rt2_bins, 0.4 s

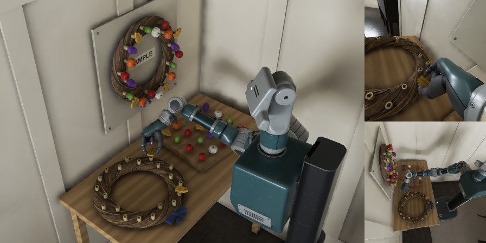R 609 -155 75, -18 30 -94, 80 60 4, 18, tips 15 23 124, 15 69 125, 6 44 65, -10 41 58, -22 41 53. Base. Camera -247 903 1317, 43 -65 -62, -83 -56 0

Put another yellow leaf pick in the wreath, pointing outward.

0 128 128 127 128 128 128 197 128 122 129 127 134 129 128 128 128 128 128 128 128 128 128 128 128 128
